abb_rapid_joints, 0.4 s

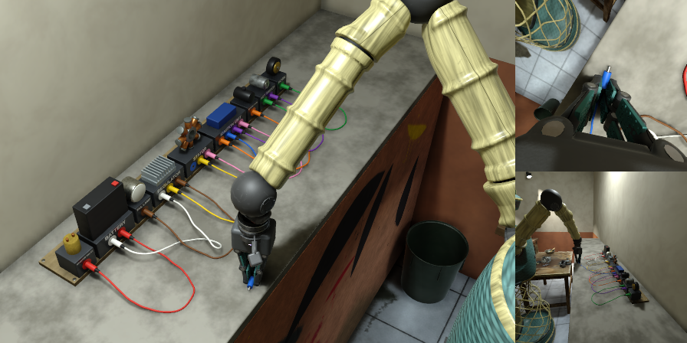R joints 140 24 37 122 -57 -49 -35, 600 -87 1037, 0 0 -100, 99 15 0, 10. Torso joints 668. Base. Camera 286 649 2053, 28 -68 -67, -92 -39 0
MoveAbsJ [139.6,23.7,36.9,122.0,-56.7,-49.3,-34.9], vmax, fine, tool0;
g_MoveTo 9.8;
Set_torso [668.2];
Set_base [0.0,0.0,0.0];

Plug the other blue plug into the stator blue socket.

MoveAbsJ [141.6,24.0,37.3,121.7,-54.9,-51.1,-34.7], vmax, fine, tool0;
g_MoveTo 0.0;
